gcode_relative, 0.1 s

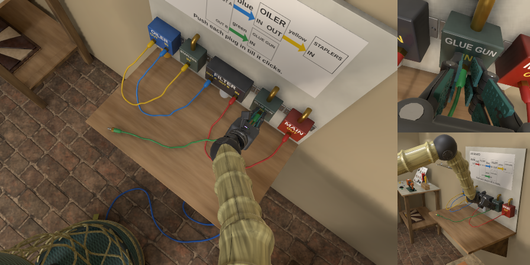R 972 26 972, 83 22 -52, 26 -96 0, 15. Camera 591 -126 1851, 21 24 -95, 81 -59 3

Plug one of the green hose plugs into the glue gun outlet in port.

G91 G1 X-0.5 Y-0.2 Z-0.4 A0.1 B0.1 C0.1 S30.0
